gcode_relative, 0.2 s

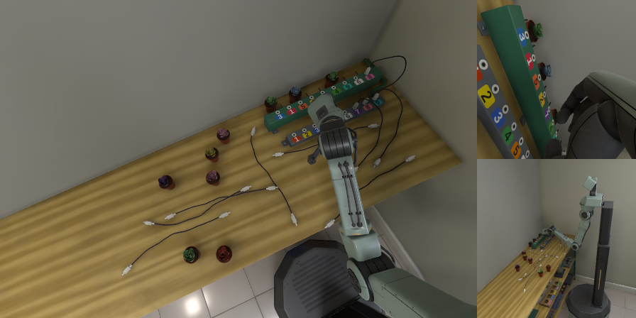R 624 -221 127, 7 -67 -74, 100 2 8, 14, tips 23 33 129, 23 80 131, 8 52 89, -14 48 80. Base. Camera 347 191 840, 38 -8 -92, -45 -88 -11

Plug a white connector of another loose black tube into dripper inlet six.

G91 G1 X-2.3 Y36.5 Z-7.2 A7.4 B0.1 C-3.7 S14.7
